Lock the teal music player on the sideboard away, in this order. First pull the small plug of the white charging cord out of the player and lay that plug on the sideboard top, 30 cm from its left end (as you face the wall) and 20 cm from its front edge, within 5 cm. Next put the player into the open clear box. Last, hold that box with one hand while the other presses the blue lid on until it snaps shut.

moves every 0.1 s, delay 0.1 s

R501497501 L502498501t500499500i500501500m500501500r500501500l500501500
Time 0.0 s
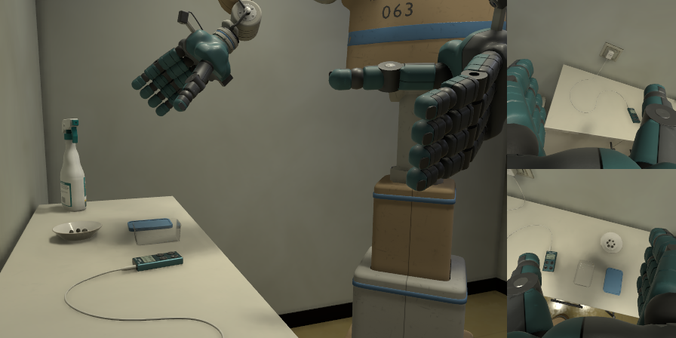C509 R453497495435569467447490584157t500404681i543593684m514593684r486593684l457593684e471377541 L540502380405523478470461587156t500597680i543407683m514407683r486407683l457407683e642504466

R501498500t500506500i500494500m500494500r500494500l500494500 Lt500494500i500506500m500506500r500506500l500506500
R502499499t500511500i500489500m500489500r500489500l500489500 Lt500488500i500512500m500512500r500512500l500512500
R502500499t500511500i500489500m500489500r500489500l500489500 L501499500t500488500i500512500m500512500r500512500l500512500
R502499499t500510499i500489500m500489500r500489500l500489500 Lt500489500i500511500m500511500r500511500l500511500
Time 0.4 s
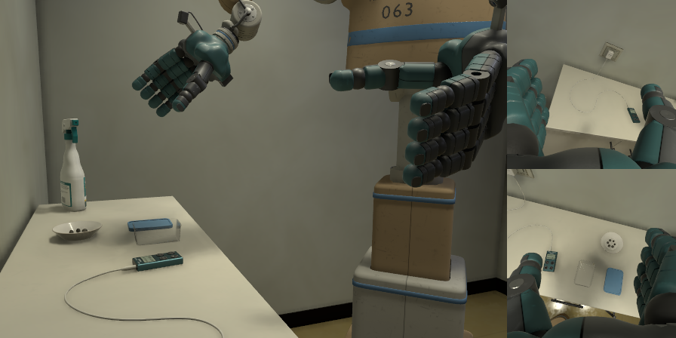C509 R453497494435569467447491584149t500411682i543585684m514585684r486585684l457585684e472376539 L540502381405523478470461587148t500589681i543415684m514415684r486415684l457415684e642504466

Rt500509499i500489500m500489500r500489500l500489500 Lt500490499i500511500m500511500r500511500l500511500
Rt500510499i500489499m500489499r500489499l500489499 Lt500490500i500511500m500511500r500511500l500511500
Rt500510499i500490499m500490499r500490499l500490499 Lt500490500i500511500m500511500r500511500l500511500
Rt500510500i500489500m500489500r500489500l500489500 Lt500490500i500511500m500511500r500511500l500511500
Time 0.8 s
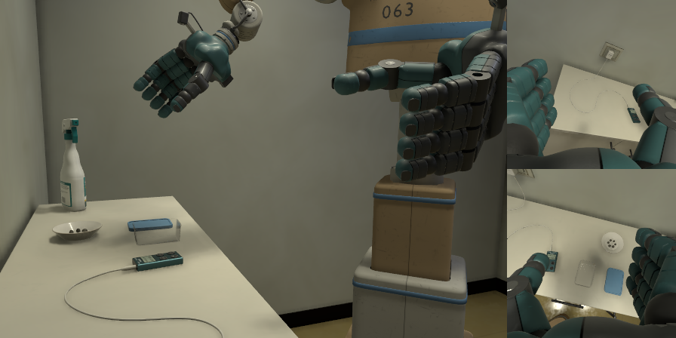C509 R453498494435569467447491584124t500422681i543572684m514572684r486572684l457572684e472375535 L540502380405523478470461587123t500578681i543428684m514428684r486428684l457428684e642504466

R501497501t500511500i500488500m500488500r500488500l500488500 Lt500490500i500511500m500511500r500511500l500511500
R502495501t500511500i500488500m500488500r500488500l500488500 L503497500t500490500i500511500m500511500r500511500l500511500
R503495502t500511500i500488500m500488500r500488500l500488500 Lt500490500i500511500m500511500r500511500l500511500
Rt500511500i500488500m500488500r500488500l500488500 L503497502t500490500i500511500m500511500r500511500l500511500
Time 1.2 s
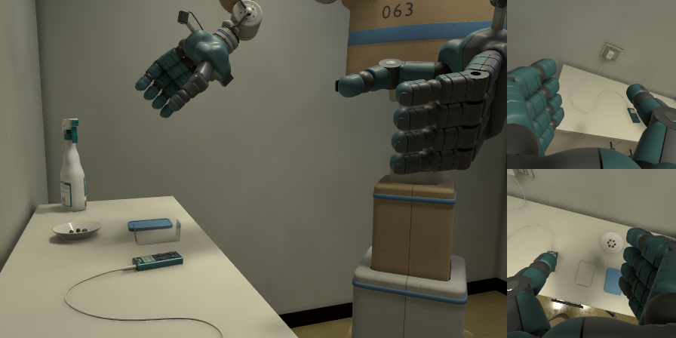C509 R453497494435569467447491584100t500433681i543558684m514558684r486558684l457558684e472376537 L540501380405523478470461587100t500567681i543441684m514441684r486441684l457441684e642504466

Rt500511500i500488500m500488500r500488500l500488500 Lt500490500i500511500m500511500r500511500l500511500
Rt500511500i500495500m500495500r500495500l500495500 Lt500490500i500512500m500512500r500512500l500512500
Rt500511500i500495500m500495500r500495500l500495500 L501499500t500490500i500512500m500512500r500512500l500512500
Rt500501500i500499500m500499500r500499500l500499500 Lt500489500i500512500m500512500r500512500l500512500
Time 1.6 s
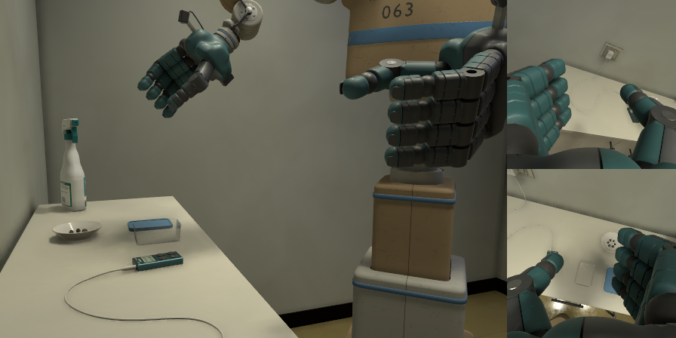C509 R453497494435569467447491584078t500444681i543547684m514547684r486547684l457547684e472376538 L540501381405523478470461587077t500557681i543455684m514455684r486455684l457455684e643504466

Rt500511498i500493499m500493499r500493499l500493499 Lt500489500i500506500m500506500r500506500l500506500
Rt500503500i500498500m500498500r500498500l500498500 Lt500489499i500506499m500506499r500506499l500506499
Rt500505500 Lt500488499
R501498501499501500500 Lt500499500i500502500m500502500r500502500l500502500
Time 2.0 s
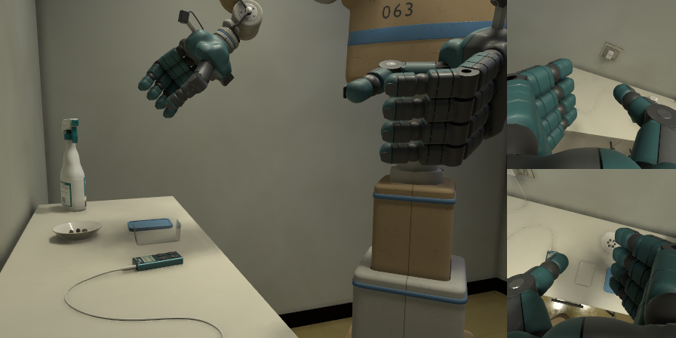C509 R453497494435569467447490584067t500450680i543543683m514543683r486543683l457543683e472376538 L540501381405523478470461587057t500547681i543464684m514464684r486464684l457464684e643504466

R500498502498502500500t500502500 Lt500489498i500506499m500506499r500506499l500506499
R499497503497504499500 Lt500497500i500501500m500501500r500501500l500501500
R498497504496506498500 Lt500495500
R497497504494507498500 Lt500494499i500501500m500501500r500501500l500501500
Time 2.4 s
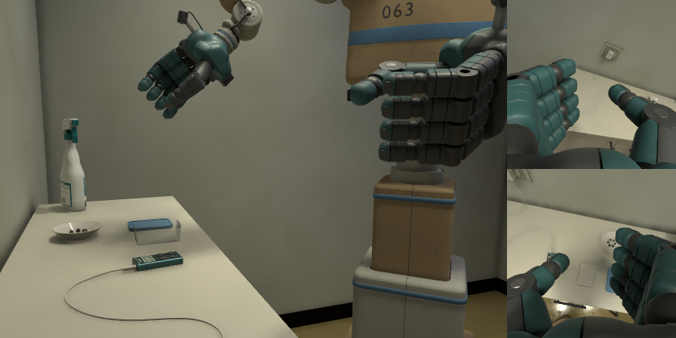C509 R453497495435569468451494587067t500452680i543544684m514544684r486544684l457544684e472376539 L540501380405523478470461587047t500540680i543467683m514467683r486467683l457467683e643504466

R497497505492509497500 Lt500483496i500507499m500507499r500507499l500507499
R496497506491512497500 Lt500498500i500499500m500499500r500499500l500499500
R495497508489514496500
R494498508488515496500 Li500496501m500496501r500496501l500496501
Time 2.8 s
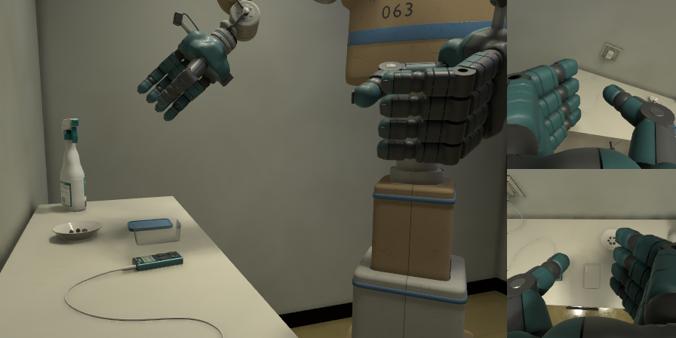C509 R451497497433568470465507593067t500452680i543544684m514544684r486544684l457544684e471377542 L540501381405523478470461587037t500532679i543469683m514469683r486469683l457469683e643504466

R493498510486516496500
R493498510485518495500
R493498512484520494500
R493498513483521494500
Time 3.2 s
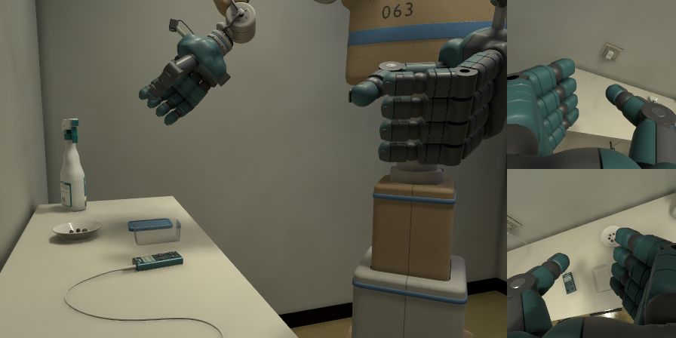C509 R447497500431567473492530595067t500452680i543544684m514544684r486544684l457544684e469380549 L540501381405523478470461587044t500536680i543466684m514466684r486466684l457466684e643504466

R493499514481523495500
R492500515480524495500
R493500514479525494500
R493501516478527494500
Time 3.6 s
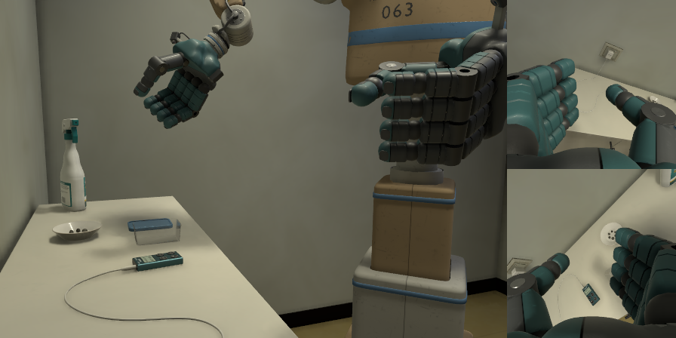C509 R443498506428566479528555579067t500452680i543544684m514544684r486544684l457544684e468384557 L540501380405523478470461587044t500536680i543466684m514466684r486466684l457466684e643504466

R493501519477528494500
R494501517476529494500e500518529
R494503518474530494500e501516523
R494502516473531495500e502515520
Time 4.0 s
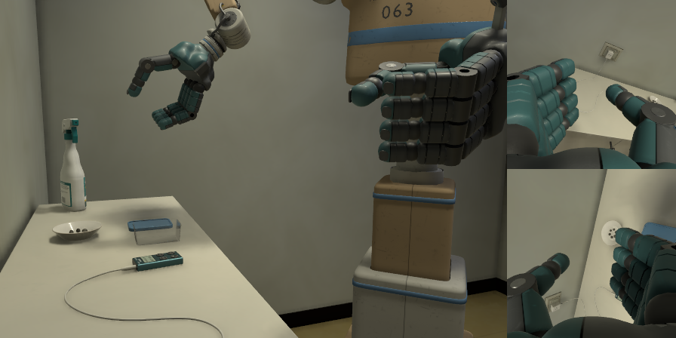C509 R440500513427567487560572536067t500452680i543544684m514544684r486544684l457544684e468391569 L540501381405523478470461587044t500536680i543466684m514466684r486466684l457466684e643504466

R495502514472532496500e502519523
R495501512471533496500e503522523
R495501510469534496500e504525523
R496501506468534497500e505528523
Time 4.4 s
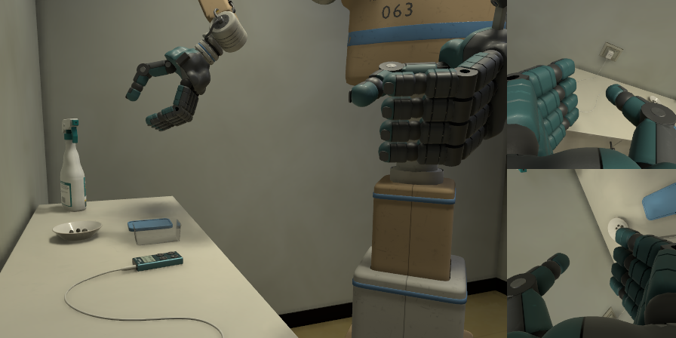C509 R437502518427568494567569471067t500452680i543544684m514544684r486544684l457544684e469399579 L540501381405523478470461587044t500536680i543466684m514466684r486466684l457466684e643504466

R496501502467534497500e505533522
R496500497466535497500e506536519
R497499492465535496500e505540515
R499500486464534496500e506544512
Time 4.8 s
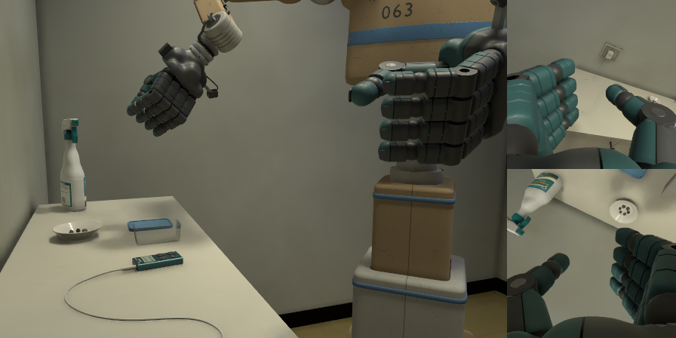C509 R434504517428570498537535414067t500452680i543544684m514544684r486544684l457544684e471412588 L540501381405523478470461587044t500536680i543466684m514466684r486466684l457466684e643504466

R500500482464534496500
R502501478464534494500
R504501474465533493500
R506502472466533492500
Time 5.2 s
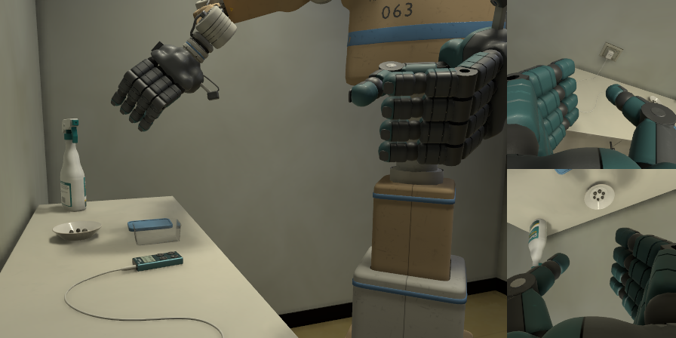C509 R434505508433574495487482403067t500452680i543544684m514544684r486544684l457544684e473431591 L540501381405523478470461587044t500536680i543466684m514466684r486466684l457466684e643504466

R508503471467532491500
R508503471469532491500
R509503471471531490500
R509504471473531489500
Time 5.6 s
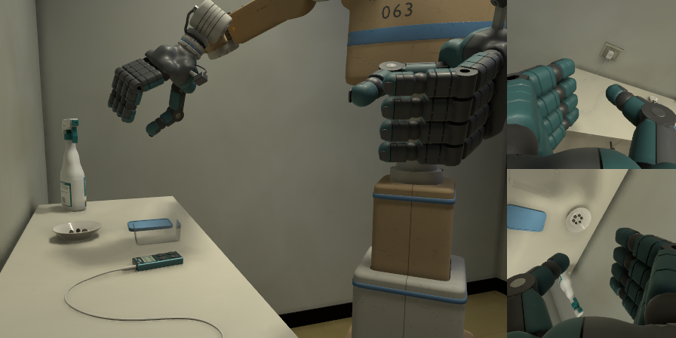C509 R437507495440580490440447440067t500452680i543544684m514544684r486544684l457544684e476451585 L540501381405523478470461587044t500536680i543466684m514466684r486466684l457466684e643504466

R509505472476530489500
R509506473479530489500
R510507474481529488500
R510508476482528488500
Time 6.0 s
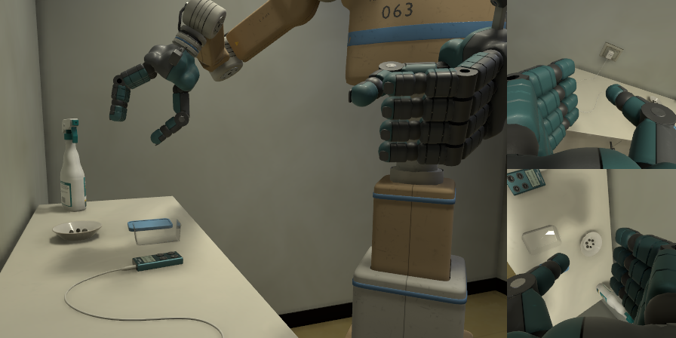C509 R441511482449585487414448494067t500452680i543544684m514544684r486544684l457544684e478467573 L540501381405523478470461587044t500536680i543466684m514466684r486466684l457466684e643504466

R511508478485527489500
R512508479487526489500
R513507479489525489500
R513507480491523490500
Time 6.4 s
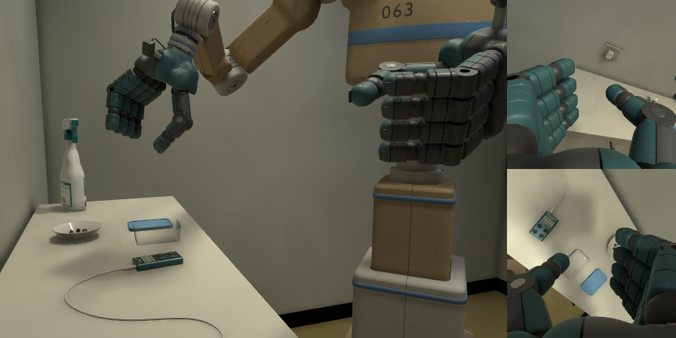C509 R445515472460591487414468540067t500452680i543544684m514544684r486544684l457544684e482477561 L540501381405523478470461587044t500536680i543466684m514466684r486466684l457466684e643504466

R514507481492521490500
R515506483493520491500
R515505484495518492500
R514504485496516492500
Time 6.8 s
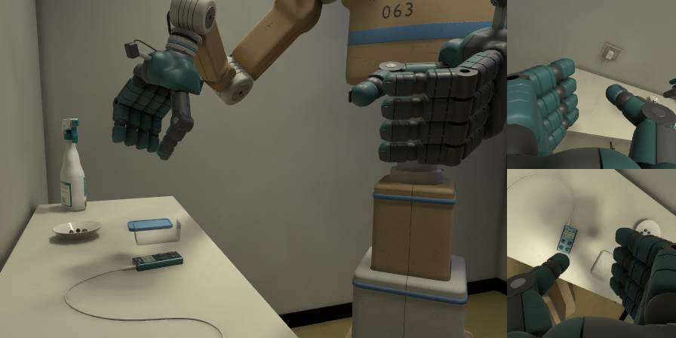C509 R451519464469595488429486569067t500452680i543544684m514544684r486544684l457544684e485484549 L540501381405523478470461587044t500536680i543466684m514466684r486466684l457466684e643504466

R513503486497514493500
R513503488497512494500
R512502490498511495500
R511501492499509495500
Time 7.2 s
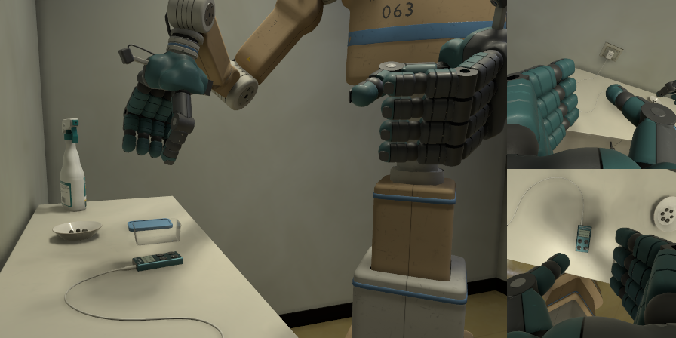C509 R456521458477597490444496583067t500452680i543544684m514544684r486544684l457544684e489487540 L540501380405523478470461587044t500536680i543466684m514466684r486466684l457466684e643504466

R509500493499507496500
R507499495499505498500
R505499497499503499500
R503498498499502499500
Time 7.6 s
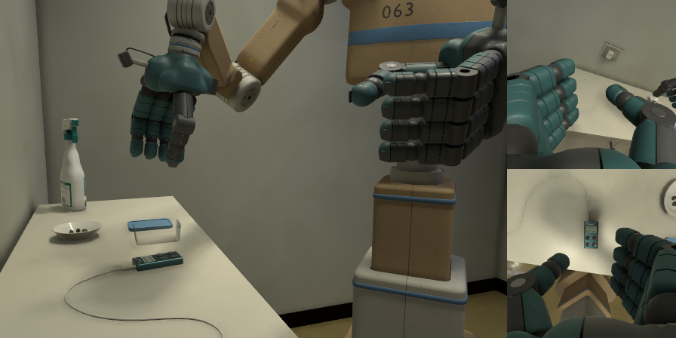C509 R459522455481598491453499588067t500452680i543544684m514544684r486544684l457544684e490489535 L540501381405523478470461587044t500536680i543466684m514466684r486466684l457466684e643504466

R502498500
hold
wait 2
R502500501 L502500500
R501506501e501507495 L502506500e499506496
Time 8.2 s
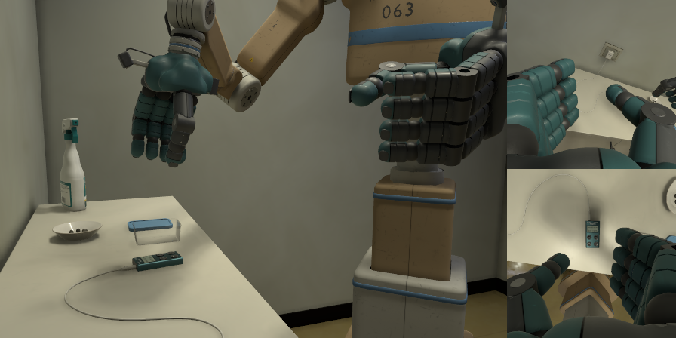C509 R460522454482598490454500589067t500452680i543544684m514544684r486544684l457544684e491489535 L540501381405523478470461587044t500536680i543466684m514466684r486466684l457466684e643504466

R501513501e500515495 L502513501e498514496
R502519500e500520495 L501520501e498519497
R501523500e502522496 L501523501e499520497
R501523501e502522496 L501523501e499520497
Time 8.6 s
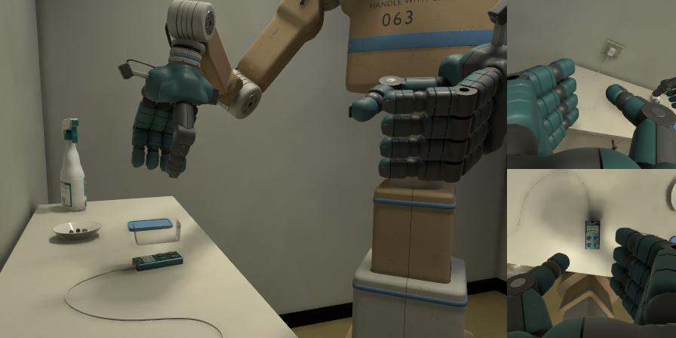C509 R460528454482598490454500589067t500452680i543544684m514544684r486544684l457544684e491494535 L540507381405523478470461587044t500536680i543466684m514466684r486466684l457466684e643510466

R502521501e501521496 L502521501e499520497
R502518501e500520496 L502519501e499519496
R501517501e499519496 L502517500e499519496
R501518501e500520496 L501518500e499519496
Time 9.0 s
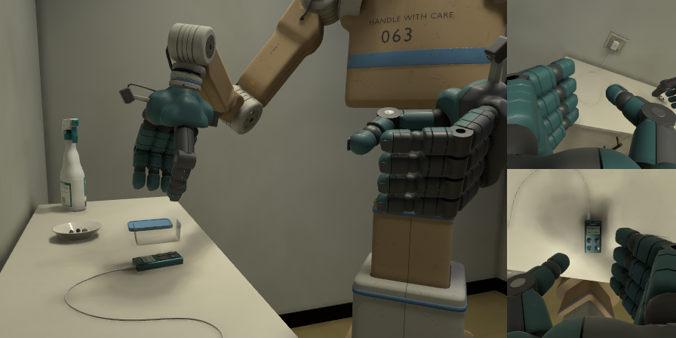C509 R460539454482598490454500589067t500452680i543544684m514544684r486544684l457544684e492504535 L540518381405523478470461587044t500536680i543466684m514466684r486466684l457466684e643519466

R501518501e500520495 L501519501e498519496
R501518501e499520495 L501518501e499519497
R501517500e499520495 L502517501e499519496
R502518500e500520495 L502518500e499519496
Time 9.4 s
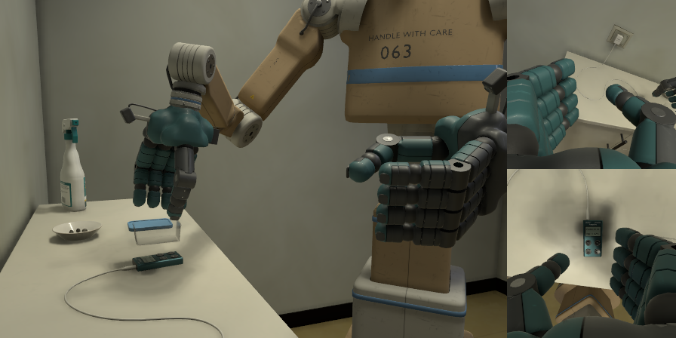C509 R460548455482598490454500589067t500452680i543544684m514544684r486544684l457544684e491513535 L540526381405523478470461587044t500536680i543466684m514466684r486466684l457466684e643528466

R502517501e500520496 L502518500e499519496
R501515501e498519496 L501516501e498519496
R501510501e496516495 L501511501e498518495
R501504500
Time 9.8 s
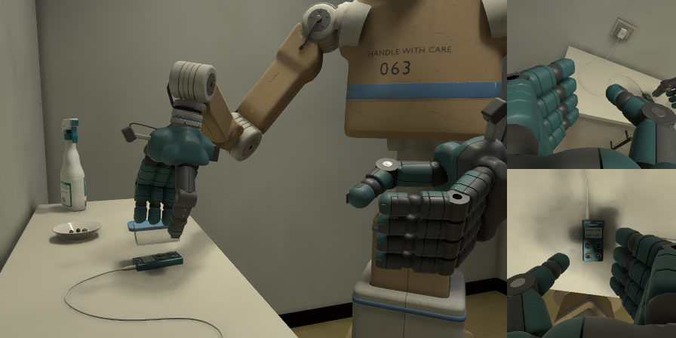C509 R460555454482598490454500589067t500452680i543544684m514544684r486544684l457544684e491521535 L540534380405523478470461587044t500536680i543466684m514466684r486466684l457466684e643537466

hold
hold
hold
hold
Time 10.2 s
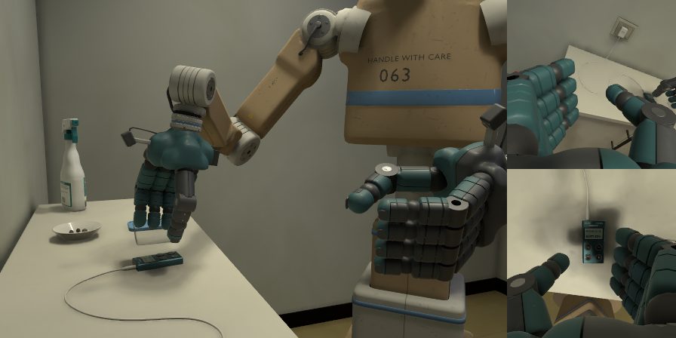C509 R460557454482598490454500589067t500452680i543544684m514544684r486544684l457544684e490523535 L540536381405523478470461587044t500536680i543466684m514466684r486466684l457466684e643539466

R501502501501500498500t500502500i500498500m500498500r500498500l500498500
R500507501503500496500t500503500i500499500m500499500r500499500l500499500
R498513501504500493500t500513498i500494499m500494499r500494499l500494499
R498518501505500490500t500504500i500497500m500497500r500497500l500497500
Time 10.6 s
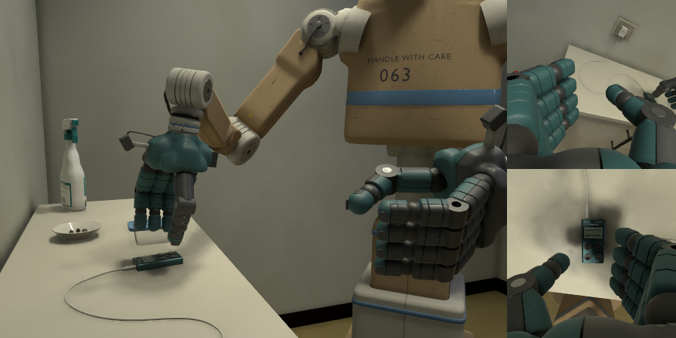C509 R460559455485599492454500589065t500453680i543543684m514543684r486543684l457543684e490523534 L540536381405523478470461587044t500536680i543466684m514466684r486466684l457466684e643539466

R498519502505500490500t500510498i500495499m500495499r500495499l500495499
R498517502504500492500t500498500i500500501m500500501r500500501l500500501
R500513501502500496500
R501509501501500499500t500496501i500501500m500501500r500501500l500501500
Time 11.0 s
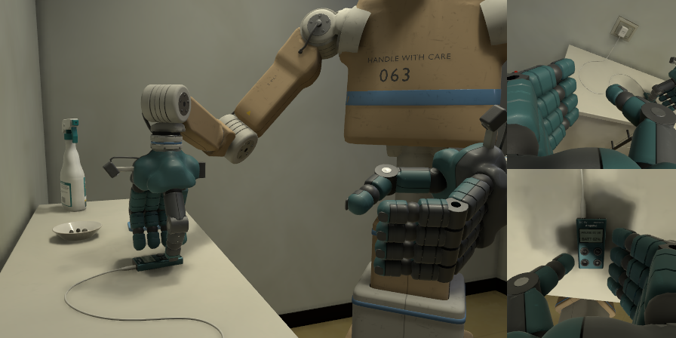C509 R458567455498600499454500589054t500460679i543539683m514539683r486539683l457539683e488521530 L540536380405523478470461587044t500536680i543466684m514466684r486466684l457466684e643539466

R502505501
R501503500
hold
R501500501
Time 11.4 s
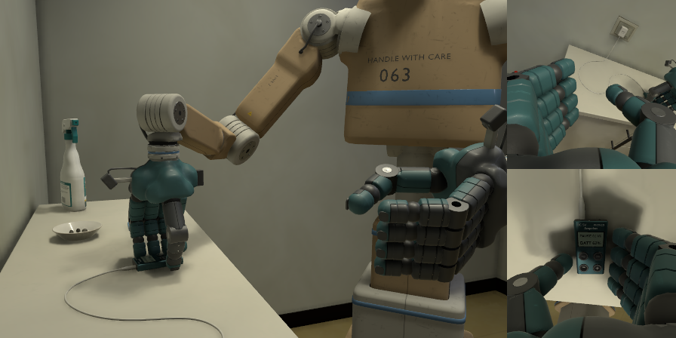C509 R458571455500600501453500588057t500457680i543540683m514540683r486540683l457540683e489522529 L540536381405523478470461587044t500536680i543466684m514466684r486466684l457466684e643540466

hold
Rt500505500i500495500m500495500r500495500l500495500
Rt500511500i500489500m500489500r500489500l500489500
Rt500511500i500489500m500489500r500489500l500489500
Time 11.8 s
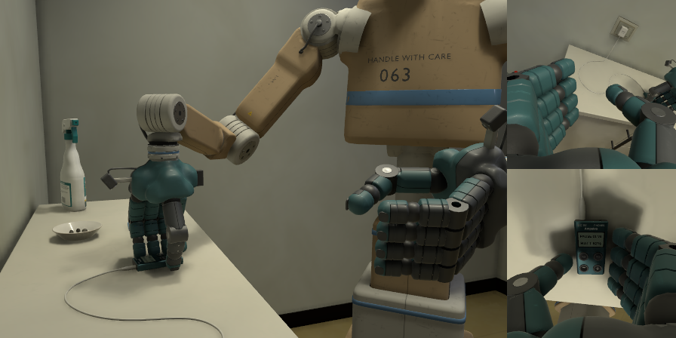C509 R458571455500600500453500588056t500457680i543539683m514539683r486539683l457539683e489522529 L540536381405523478470461587044t500536680i543466684m514466684r486466684l457466684e643539466

Rt500511500i500489500m500489500r500489500l500489500
Rt500506499i500499500m500499500r500499500l500499500
Rt500520494i500495498m500495498r500495498l500494498
Rt500534487i500489496m500489496r500489496l500489496
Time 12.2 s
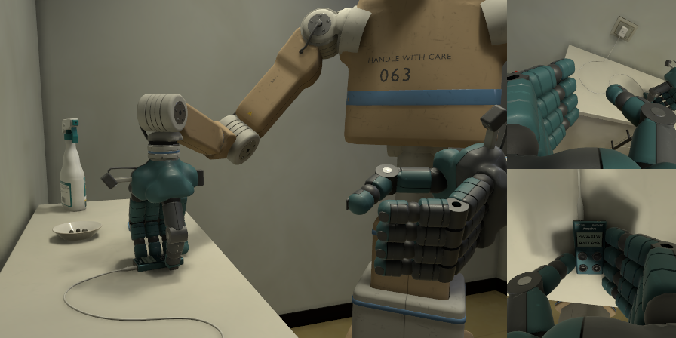C509 R458571455500600500453500588042t500462681i543530684m514530684r486530684l457530684e489522529 L540536381405523478470461587044t500536680i543466684m514466684r486466684l457466684e643539466

Rt500537484i500486495m500486495r500486495l500486495
Rt500537484i500484495m500484495r500484495l500483495
Rt500536485
Rr500483495
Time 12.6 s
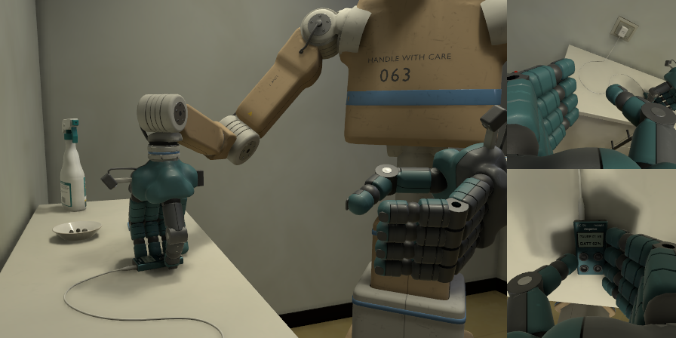C509 R458571455500600500453500588039t500466679i543530683m514530683r486530683l457530683e489522529 L540536380405523478470461587044t500536680i543466684m514466684r486466684l457466684e643539466

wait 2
R501497502
R501495501
R502489499499498502500
R504484497498495504500
R506481496498491506500
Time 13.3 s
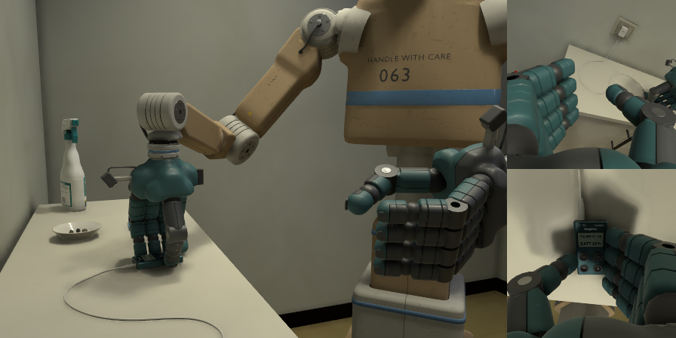C509 R458570455499600500452499588039t500466679i543530683m514530683r486530683l457530683e489522529 L540536381405523478470461587044t500536680i543466684m514466684r486466684l457466684e643540466

R507480494497488507500
R507480492497486509500
R508483491497486510500
R510486489496485509500
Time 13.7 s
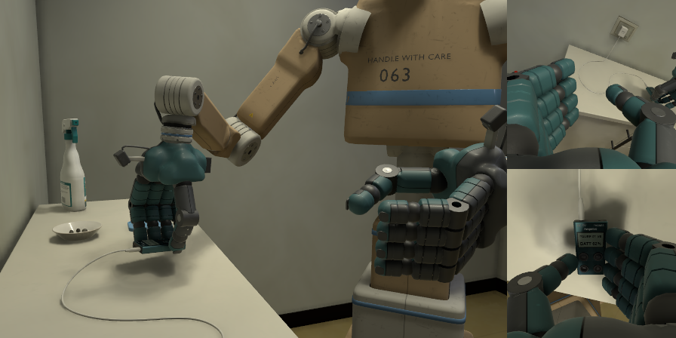C509 R460562452489599495438497579039t500466679i543530683m514530683r486530683l457530683e491524530 L540536381405523478470461587044t500536680i543466684m514466684r486466684l457466684e643540466

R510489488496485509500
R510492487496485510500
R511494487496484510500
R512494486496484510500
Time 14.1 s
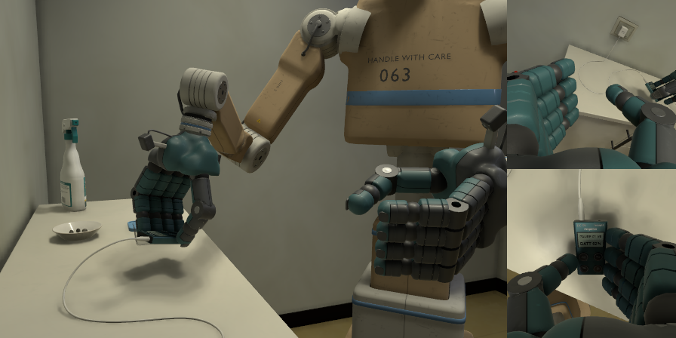C509 R464558446477596485423491563039t500466679i543530683m514530683r486530683l457530683e498528529 L540536381405523478470461587044t500536680i543466684m514466684r486466684l457466684e643539466

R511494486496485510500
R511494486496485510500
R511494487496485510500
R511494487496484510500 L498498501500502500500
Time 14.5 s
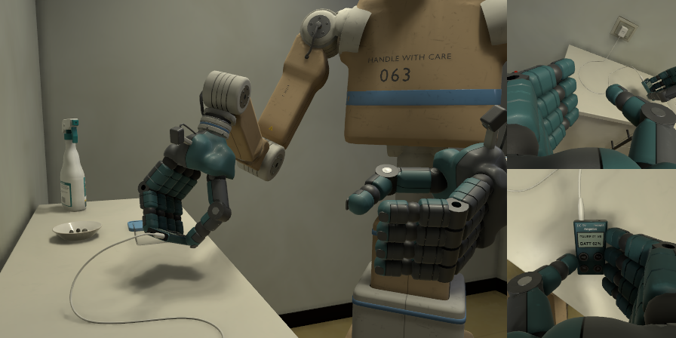C509 R468556440468591473412482544039t500466679i543530683m514530683r486530683l457530683e507534528 L540536380405523478470461587044t500536680i543466684m514466684r486466684l457466684e643539466

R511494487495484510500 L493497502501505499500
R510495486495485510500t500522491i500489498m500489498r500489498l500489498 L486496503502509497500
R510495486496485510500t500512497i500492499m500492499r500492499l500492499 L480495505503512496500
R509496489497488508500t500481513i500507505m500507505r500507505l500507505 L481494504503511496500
